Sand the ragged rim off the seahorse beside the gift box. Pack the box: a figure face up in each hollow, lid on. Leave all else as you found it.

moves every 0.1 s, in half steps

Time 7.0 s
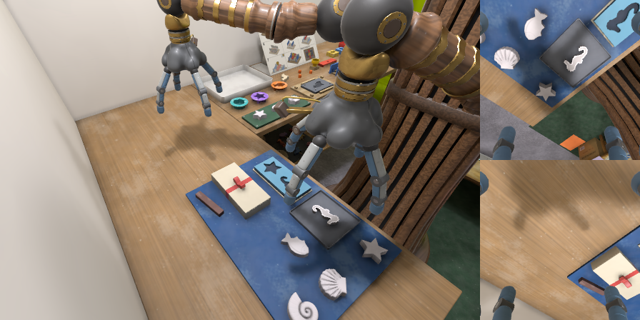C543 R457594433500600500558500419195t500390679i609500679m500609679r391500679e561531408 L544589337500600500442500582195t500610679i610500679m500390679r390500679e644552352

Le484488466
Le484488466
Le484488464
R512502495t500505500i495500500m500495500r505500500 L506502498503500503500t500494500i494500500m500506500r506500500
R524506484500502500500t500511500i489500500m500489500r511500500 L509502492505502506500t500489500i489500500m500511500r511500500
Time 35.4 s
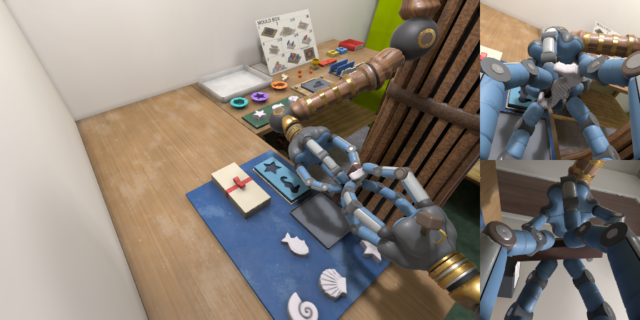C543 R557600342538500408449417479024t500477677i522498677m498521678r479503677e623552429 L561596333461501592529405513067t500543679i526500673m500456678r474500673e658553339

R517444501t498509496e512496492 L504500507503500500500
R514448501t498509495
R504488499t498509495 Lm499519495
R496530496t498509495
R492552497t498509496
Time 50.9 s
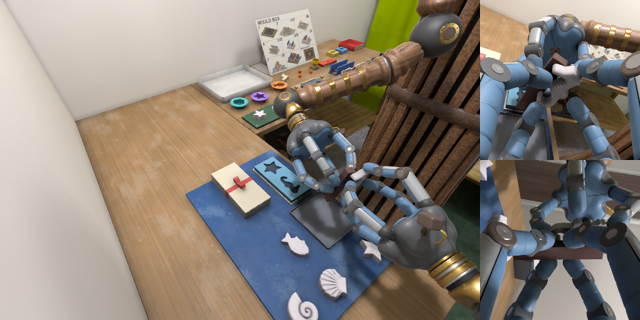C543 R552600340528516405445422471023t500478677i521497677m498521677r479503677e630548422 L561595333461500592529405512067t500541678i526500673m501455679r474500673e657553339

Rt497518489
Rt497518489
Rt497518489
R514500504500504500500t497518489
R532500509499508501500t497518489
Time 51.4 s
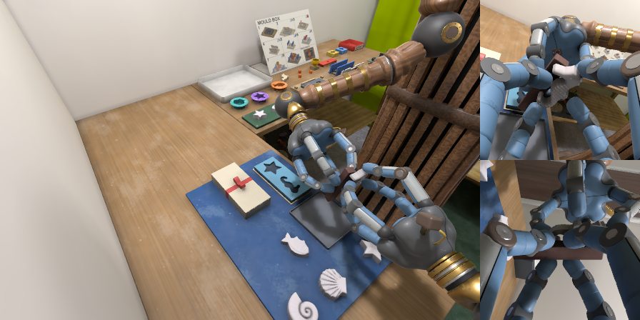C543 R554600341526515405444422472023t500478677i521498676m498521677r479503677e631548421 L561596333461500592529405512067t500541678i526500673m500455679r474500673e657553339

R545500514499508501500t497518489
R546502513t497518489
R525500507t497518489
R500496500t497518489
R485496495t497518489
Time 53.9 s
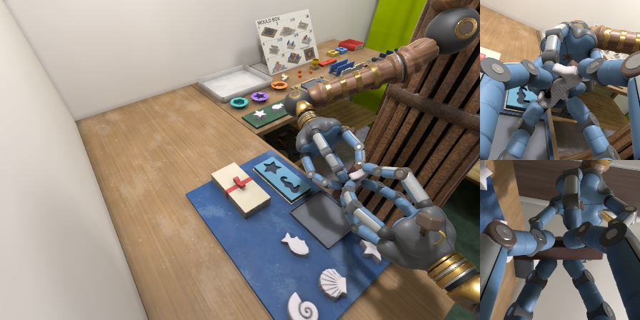C543 R558600342524515404444421474023t500478677i521497676m498521677r479503677e638545419 L561596333461500592529405512067t500541678i526500673m500455679r474500673e657553339

R525502507t497518489
R514502504t497518489
R495504497t497518489e473512508
R482502495t497518489e464514511
R479500495t497518489
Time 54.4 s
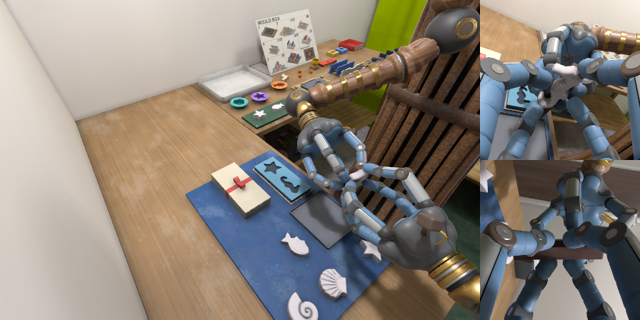C543 R558600342524515404444421474023t500478677i521497676m498521677r479503677e638545420 L561595333461500592529405512067t500541678i526500673m500455679r474500673e657553339

R492498497t497518489
R510500505t497518489
R522502507t497518489
R525504507t497518489
R514502504t497518489
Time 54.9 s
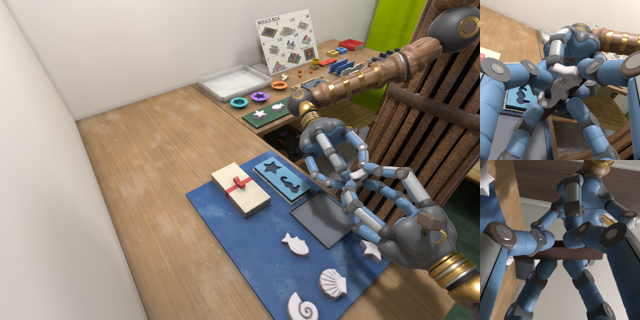C543 R560601343524515404444421474023t500478677i521497676m498521677r479503677e639545420 L561595333461500592529405512067t500541678i526500673m500455679r474500673e657553339

R496500498t497518489
R483498493t497518489
R479496495t497518489 Lt500489496m499522492
R483494507t497518489
R487494525499500499500t497518489
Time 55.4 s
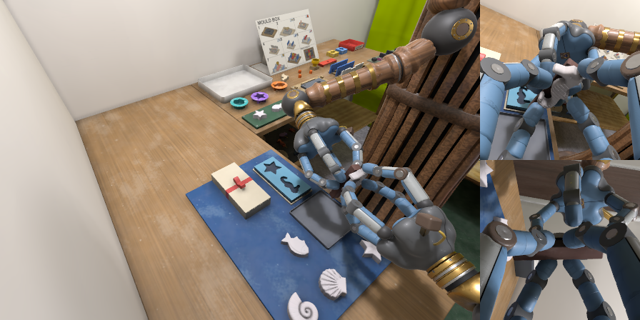C543 R556600343524515404444421474023t500478677i521497677m498521677r479503677e636546420 L561596333461500592529405512067t500542679i526500673m499455679r474500673e657553339

R478486533495498497500t497518489
R458474532492494497500t497518489
R453470523490492498500t497518489
R465478512492494497500t497518489
R483488505t497518489
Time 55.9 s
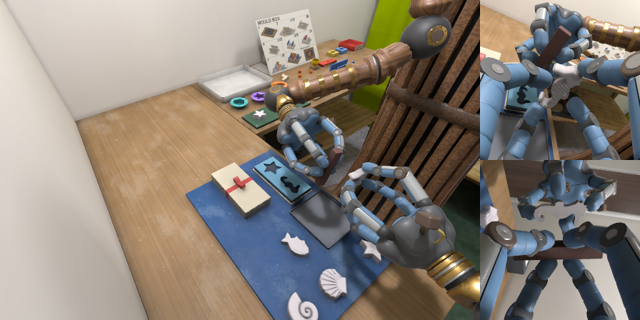C543 R547594348529508405443422476023t500478677i521497677m498521677r479503677e626550424 L561596334461500592529405512067t500542679i526500673m499455679r474500673e657553339

R497494503497500500500t497518489
Rt497518489
Rt497518489
R501500501t497518489
Rt497518489 Lm501522492
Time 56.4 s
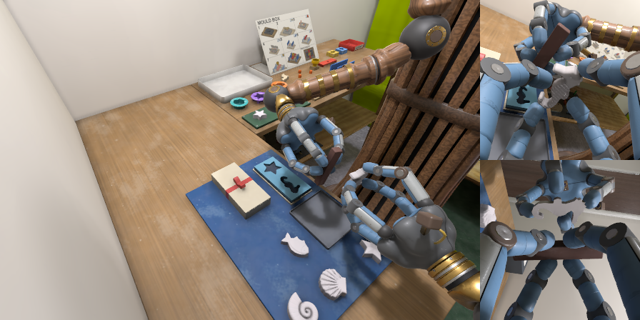C543 R547593348529507405443422476023t500478677i521497677m498521677r479503677e625550424 L561595334461500592529405512067t500542679i526500673m499455679r474500673e657553339

R500500503t497517490i480516487m516477485r523484485 L500500503499502501500
R496502504501500501500t497515492i482515490m514479488r520485488 L500502506497506505500
R488504505505500503500t497513493i484514491m513481489r518486489 L498504507494510508500
R480508504511498506500t498512493i485513491m513482489r517486490 L497506508489516515500
R473510505515496508500t498512494i486513492m512483490r516487491 L495508510487522522500
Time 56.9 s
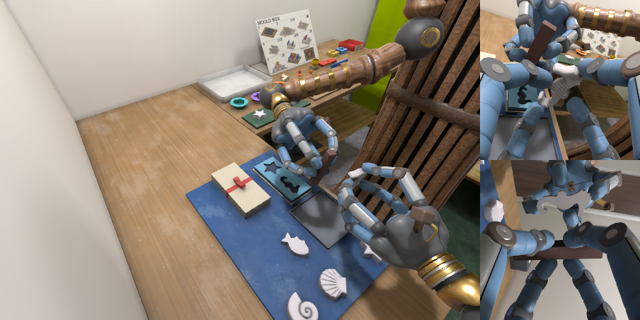C543 R543595348530514406446421471024t500477677i521497677m498521677r479503677e623551426 L560597335470502595539409514067t500542679i526500673m500455679r474500673e653551335

R464512508518496511500t498511494m512484491r515487492 L494508511486526523500
R460514509519496512500t498511494i487513493 L492508512485528522500
R460514509521498511500t498511494i487512493 L495508512485528522500
R463516509521498511500t498511494m512485491r514488492 L496506514486526523500e427448442
R467516508521496511500t498511495 L496506514486526523500e428444446
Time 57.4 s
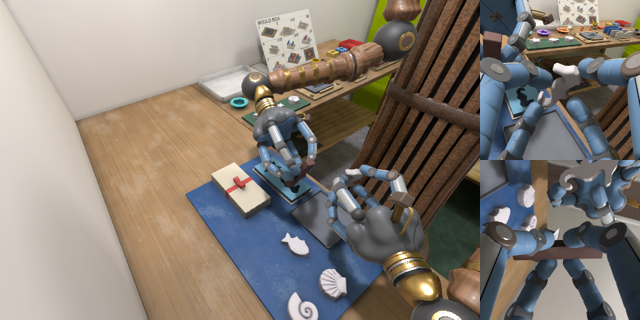C543 R531600350532535412456424453024t500477677i521497677m498521677r478503677e612554434 L559600337494510599562422512067t500542679i526500673m500455679r474500673e641544325

R470520511521496511500t498510495i488512493m511485492 L499506511485524522500e425446455
R467520511521498511500t498510494 L498506513485524522500e423444464
R461520508522498513500t498510494 L498506515486526523500e420444470
R458518507522498513500t498510494 L498504513486526523500
R457516506522498513500t498510495 L498506513486526523500
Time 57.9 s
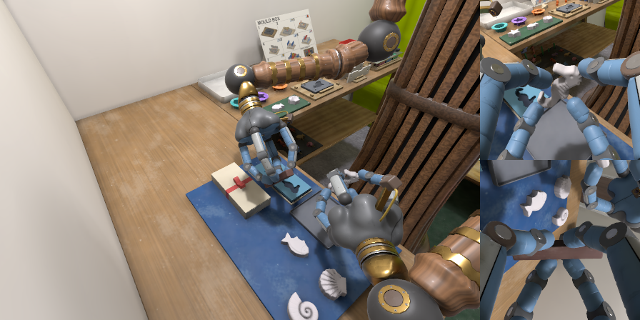C543 R519606352530556423466431437024t500477677i521497677m498521677r478503677e601554435 L557603340514524596579439504067t500542679i526500673m500455679r474500673e631537321

R461516505522498513500t498510495 L499506514486526523500
R461516505522498513500t498510495 L499504514485526522500
R463518506522498513500t498510495 L501506516483526523500
R461518505522496513500t498510495 L499506514484526525500
R461518505522496513500t498510495 L499508514486526523500
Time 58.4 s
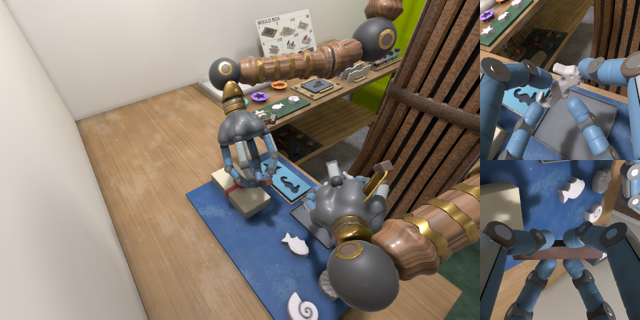C543 R506612353526573437476442422024t500477677i522497677m498521677r478503677e593550425 L556606342529542586590459490067t500542679i526500673m500455679r474500673e627535322

R461518505522498513500t498510495 L499508514486526523500
R461518505523498514500t498510495 L499508514486526523500
R461518505523496514500t498510495 L498508513486526523500
R461518505522496513500t498510495 L498508513486526523500
R461520505522496513500t498510495 L499508514486526523500
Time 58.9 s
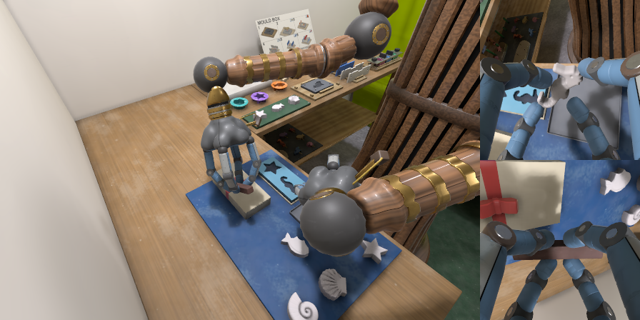C543 R494618355519587455485457411024t500477677i522497677m498521677r478503677e584546418 L554609344537561570593477471067t500542679i526500673m500456679r474500673e627536324

R463520504522498513500t498510495 L499510514486526523500
R461520505522498513500t498510495 L498510513486524523500
R463520504522496513500t498510495 L498508513486524523500
R464522505522496513500t498510495 L501508513486526523500
R466524504523496514500t498510495 L501510513486526523500
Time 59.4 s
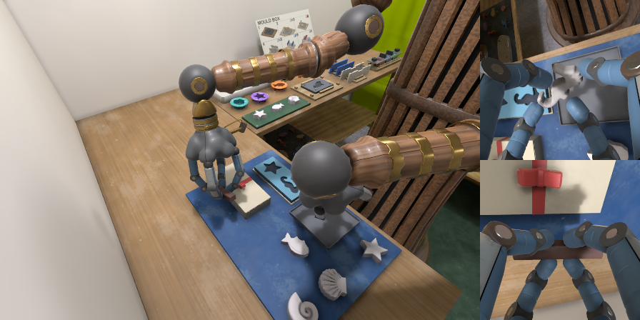C543 R482624357510596475492475403024t500477677i522497677m498521677r478503677e575540413 L552612347536578552587493451067t500542679i526500673m500456679r474500673e632540326

R467526505523496514500t498510495 L498510513486526523500
R469528504522498513500t498510495 L499510514486526523500e491492492
R473530503521498511500t498510495 L499510511486526523500e493494493
R481532503519496512500t498510495 L499510511486526523500e496498498
R491536502518498511500t498510495 L501512513486526523500
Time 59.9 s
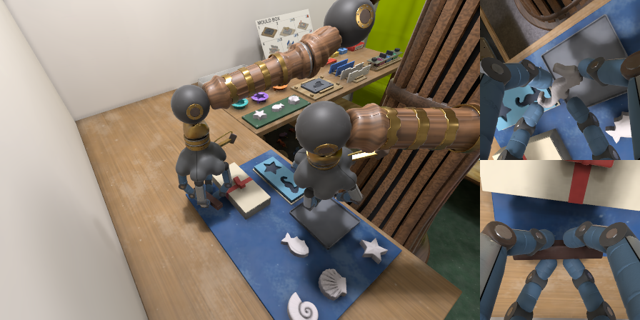C543 R473633358500600495498495400024t500477677i522497677m498521677r478503677e567534409 L550615349528591532572503431067t500542679i526500673m500456679r474500673e637543328

R501536501511500506500t498510495 L502512514485526522500
R506530500t498510495 L501510513486524523500
R508524503501500501500t498510495 L501510513486526523500
R508516503t498510495 L501512513486526523500
Rt498510495 L502512511486522520500
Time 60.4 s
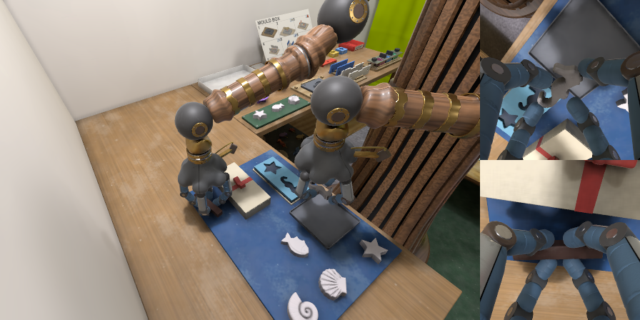C543 R472640358499600499498499400024t500477677i522497677m498521677r478503677e562531408 L549618352512598514552506415067t500542679i526500673m500456679r474500673e646548333

R508500503t498510495 L502510509489518518500
Rt498510495 L502508506492514512500
Rt498510495 L504506504494510508500
Rt498510495
Rt498510495
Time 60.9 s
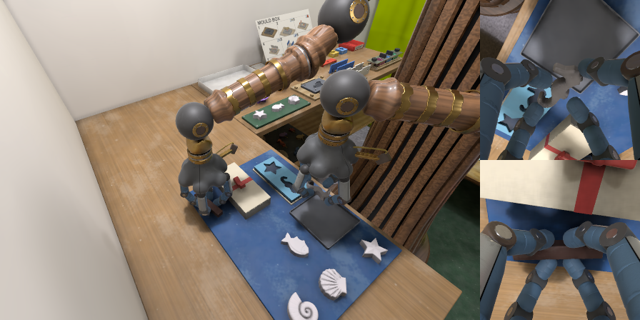C543 R472640358498600498498498400024t500477677i522497677m498521677r478503677e562531408 L548619352505600508543505410067t500542679i526500673m500456679r474500673e651551336

Rt498510495
Rt498510495
Rt498510495
Rt498510495
Rt498510495 L506502500
R508498503t498510495 L507504499
Rt498510495 L507504499
Rt498510495
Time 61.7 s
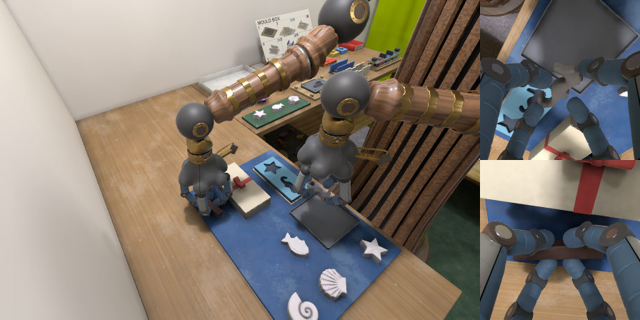C543 R473640358498600498498498400024t500477677i522497677m498521677r478503677e563531408 L549620352505600508543505410067t500542679i526500673m500456679r474500673e652551337

Rt498510495
Rt498510495
R508500503t499507497i492504496m504490495r509496496
Rt500502499i498502499m502498499r502498499 L506502500
Rt500499500i501500500m500501500r499500500
R507496505t500498500i502501500m501501500r499499500
Rt500498500i502501500m501502500r498499500
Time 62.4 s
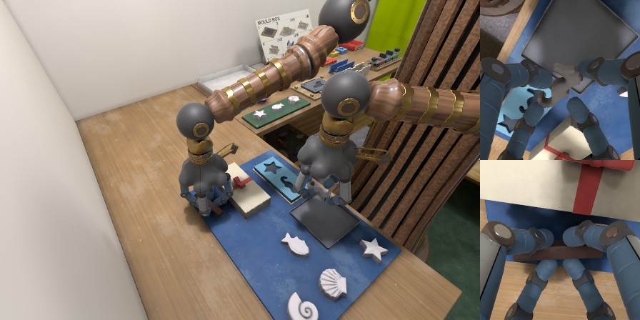C543 R473640358498600498498498400028t500475678i523496677m497523678r477504678e563532408 L549620352505600508543505410067t500542679i526500673m500456679r474500673e652551337

R505496503t500497500i503501500m501502500r498498500
Rt500492500i508502500m502509500r492498500
Rt500491500i510503501m502510500r490497500
Rt500495501i507503502m502508501r493498501
R508494503t500501501i501502501m501501501r499498501
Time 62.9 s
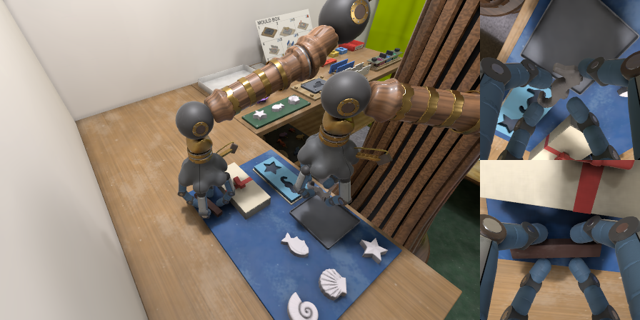C543 R473639358498600498498498400046t500466678i532499678m499532678r468501678e563532408 L549620352505600508543505410067t500542679i526500673m500456679r474500673e652551337

R508482503i499501501
R508466512500502500500m500498500 L504502504
R509452532500506500500e500498494 L498504513
R511446554500508500500e510508502 L487508525
R514454576501508499500 L473512542
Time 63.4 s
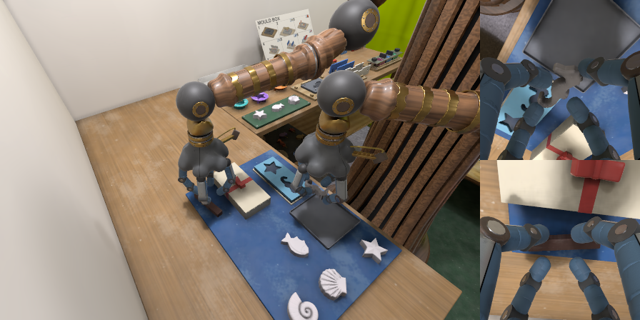C543 R474629364498600498495498400043t500469679i532500679m500531679r469500678e572537410 L547621355505600508543505410067t500542679i526500673m500456679r474500673e650550336

R514466592500510497500 L460516557
R515478599502512496500 L455524567501500501500
R517482597502510496500 L458530564
R516486585501508499500 L469534549
R514488567501508499500 L483536532
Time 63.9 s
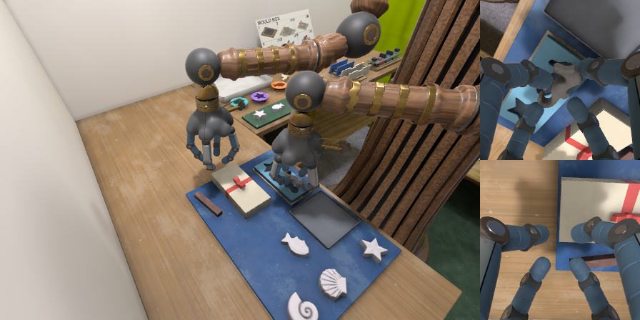C543 R477621388498600499486498401043t500469679i531500679m500531679r469500678e581547423 L536628371505600508543505410067t500542679i526500673m500456679r474500673e634545338

R511492546 L496532517
R508496527501504499500 L504522504
R506500513501502499500 L506512498
hold
hold
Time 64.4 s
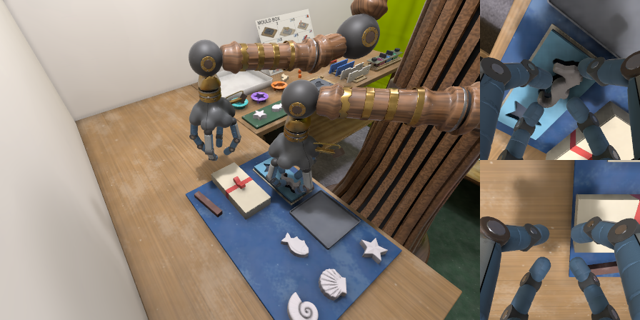C543 R478620395499600499484499401043t500469679i531500679m500531679r469500678e582548426 L535633373505600509543506410067t500542679i526500673m500456679r474500673e633545339

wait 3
R506500500 L504500499
hold
R506500500
hold
hold
L504502502
L504504502
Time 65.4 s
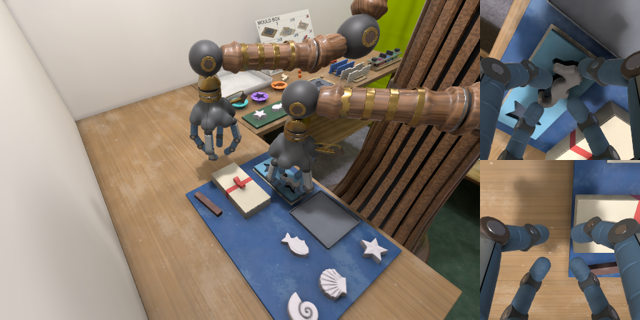C543 R478620395500600499484499401043t500469679i531500679m500531679r469500678e582548426 L534633373505600509543506410067t500542679i526500673m500456679r474500673e633545339

L504508502
L504512502
L504510502
L506508500
L506506500
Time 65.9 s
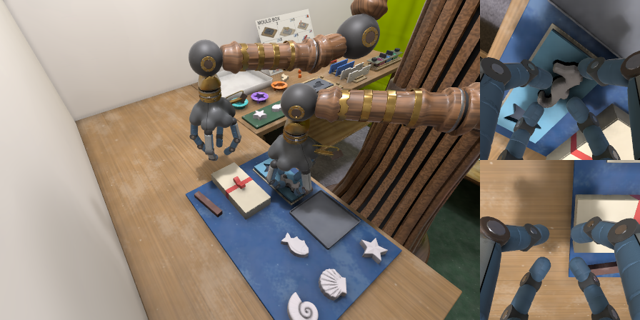C543 R478620395500600499484499401043t500469679i531500679m500531679r469500678e582548426 L534635373505600509543506410067t500542679i526500673m500456679r474500673e632545339

Lm499522491
hold
hold
L506502500
L508500500
L507502502500500500500
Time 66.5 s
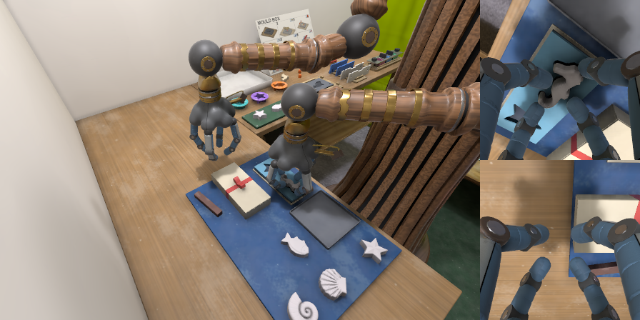C543 R478620395500600499484499401043t500469679i531500679m500531679r469500678e582548426 L535635373505600508543505410067t500543679i526500673m499456679r474500673e632545340

L504504502499500499500
L504504502497500497500
L504506502497500497500
hold
hold
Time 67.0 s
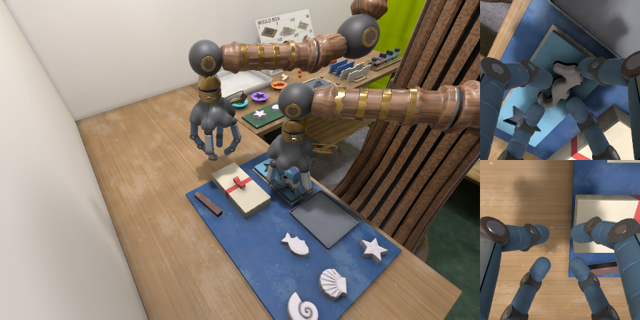C543 R478620395500600499484499401043t500469679i531500679m500531679r469500678e582548426 L535635374507600506544502410067t500543679i526500673m499456679r474500673e630544340

L506504500500502500500t500491497m501516494
L506506500t500497499m500506498
L504502499t500501500i501500500m500499500r499500500
L504500499t500502500i502500500r498500500
Lt500502500i503500500m500499500r497500500
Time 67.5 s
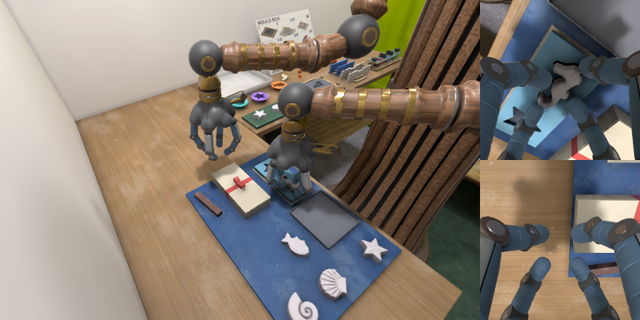C543 R478620395500600499484499401043t500469679i531500679m500531679r469500678e582548426 L535635374507600505543502410071t500544679i527500673m499454679r473500673e630544340

L506500500t500503500i503500500m500498500r497500500
Lt500506500i509500502m500495500r491500502
Lt500506500i515500504r485500504
Lt500503500i516500505m500499500r484500505
R505502503 L504498499t500496500i507500504m501505499r493500504
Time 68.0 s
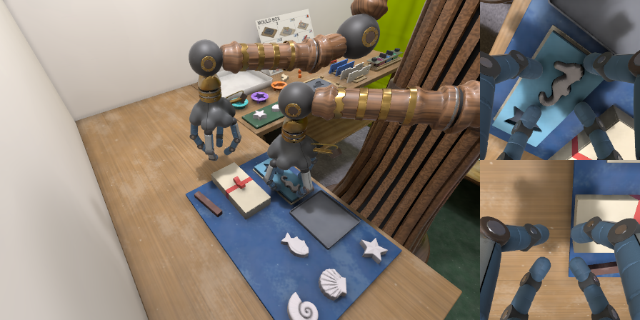C543 R478620395500600499484499401043t500469679i531500679m500531679r469500678e582548426 L535635374507600506543502410081t500550679i543500677m499450679r457500677e630544340

R508502509 L503484497500498500500m501506499
R512500519 L506470492500496500500t500495500m500506500e485490484
R516500536e493498495 L524462473499492501500t500496500m500504500e511500477
R521502551 L542462451497488503500t500497499i495500499m500504499r505500499
R525500561 L559474437499484501500t500498500i500500501m500502500r500500501
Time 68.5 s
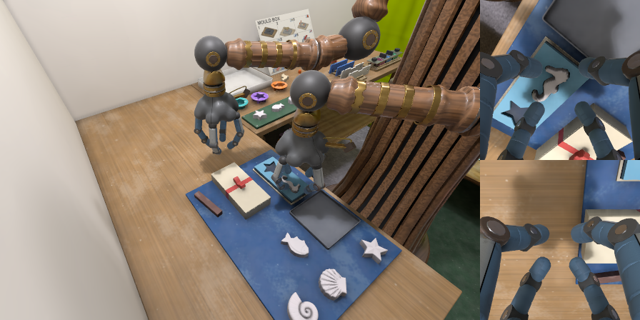C543 R481620404499600499484499401043t500469679i531500679m500531679r469500678e585551431 L540626366504600505550502413065t500543678i540500678m500458678r460500678e638547337

R530500570501502499500 L568488426497482500500t500497500i496500499m500505499r504500499
R530502573 L571498423496484501500t500493498i490500497m500511497r510500497
R526502571 L572504425496484501500t500500501i502500500m500499500r498500500
R524502567 L572506425496482498500
R522502558 L574506426496482498500t500504501r493500502
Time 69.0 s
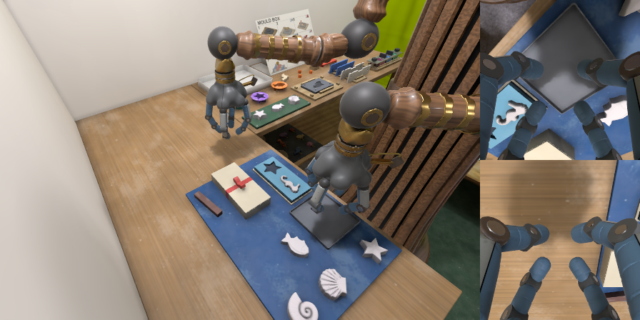C543 R488619423500600500483500401043t500469679i531500679m500531679r469500678e592556446 L557624345502600504564502423062t500541679i541500678m500459678r459500678e661555347

R520502546 L574506426494482500500m500497501
R516502536 L575508428494484500500
R513502526 L572512431494484500500
R508502515 L565516434496484501500
R505502506 L554524444496486501500
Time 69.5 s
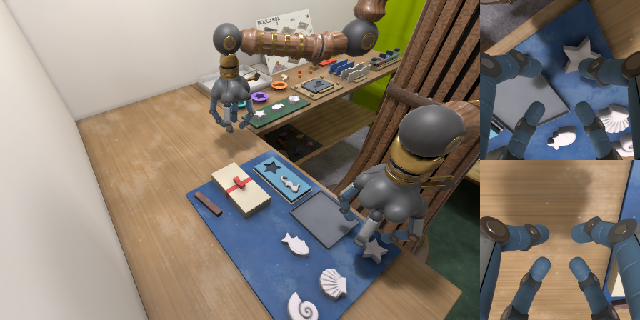C543 R490620431500600500483500401043t500469679i531500679m500531679r469500678e595557453 L574626326499600502575502434065t500542679i542500679m500458679r458500679e670558372

L541532458496488498500
L525532477496492498500
L512524492
L506512500
hold
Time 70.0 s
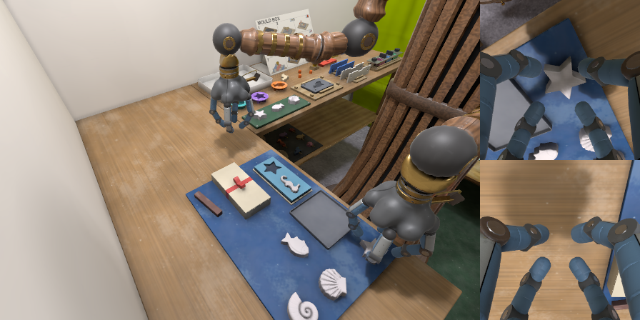C543 R490620431500600500483500401043t500469679i531500679m500531679r469500678e595557453 L578632321500600500578500438065t500542679i542500679m500458679r458500679e671558376

hold
hold
hold
L501502501
hold
hold
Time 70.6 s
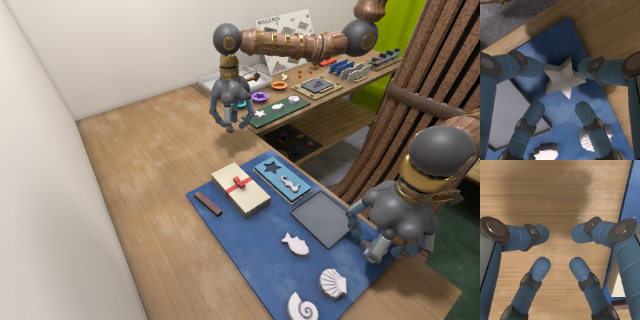C543 R490620431500600500483500401043t500469679i531500679m500531679r469500678e595557453 L578632321500600500578500438065t500542679i542500679m500458679r458500679e671558375

L503502503
L501506504
L501512504501498501500
L501518501
L501522501
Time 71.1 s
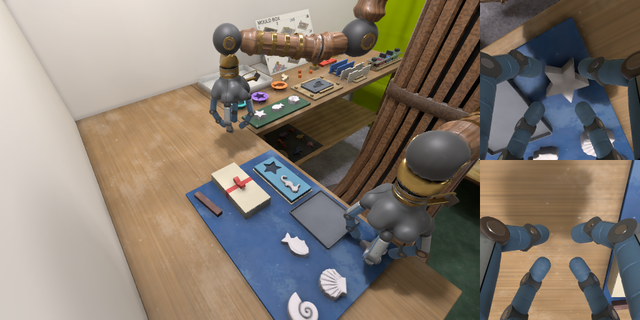C543 R490620431500600500483500401043t500469679i531500679m500531679r469500678e595557453 L578635322500600500579500438065t500542679i542500679m500458679r458500679e671558375

L503520503
L504516502
L504512502
L503508503
hold
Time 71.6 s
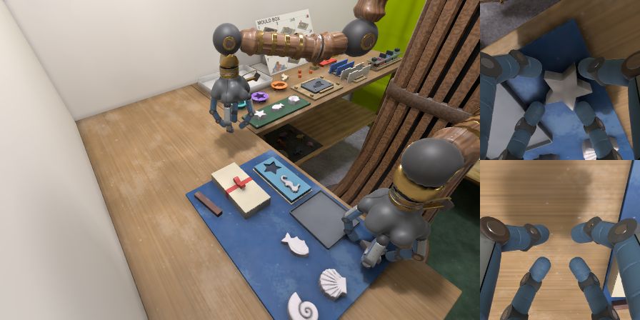C543 R490620431500600500483500401043t500469679i531500679m500531679r469500678e595557453 L578639322500600500579500438065t500542679i542500679m500458679r458500679e671558374

hold
L503500500
hold
Lt500498500i498500500m500502500r503500500
Lt500496500i496500500m500505500r505500500
Lt500496500i496500500
Lt500496500i496500500m500505500r505500500
Lt500496500i496500500m500505500r505500500
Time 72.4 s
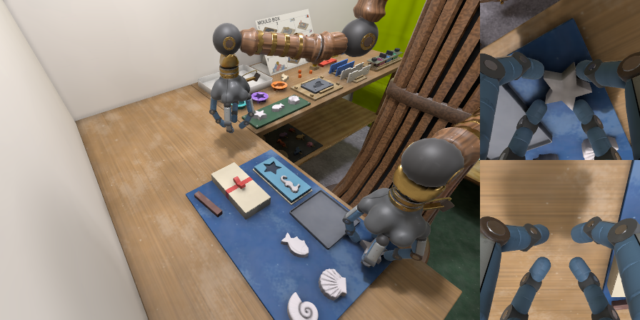C543 R490620431500600500483500401043t500469679i531500679m500531679r469500678e595557453 L578639322500600500579500438056t500538679i538500679m500463679r463500679e671558374

Lt500496500i496500500m500505500r505500500
Lt500496500i495500500m500505500r505500500
Lt500499500i497500499m500503499r503500499
Lt500494498i491500496m500509496r510500496
Lt500490495i484500493m500516492r516500492
Lt500488494i482500492m500517492r518500491
